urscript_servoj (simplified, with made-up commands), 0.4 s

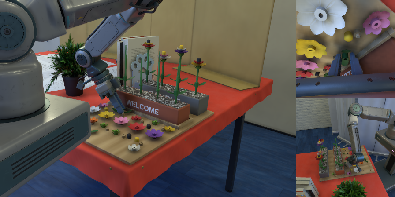R joints -153 -74 -128 111 -103 76 -25, 542 -1 27, 17 -49 -86, 94 33 0, 19. Torso joints 563. Base. Camera -351 -485 442, 86 37 -34, 40 -91 4
servoj([-2.6669, -1.2936, -2.2382, 1.9298, -1.8042, 1.3348, -0.4343])
rq_move(210)
set_torso([0.563])
set_base([0.000, 0.000, 0.0000])

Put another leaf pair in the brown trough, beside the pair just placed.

servoj([-2.6670, -1.2931, -2.2377, 1.9294, -1.8031, 1.3352, -0.4349])
rq_move(229)
set_base([0.000, 0.000, 0.0002])
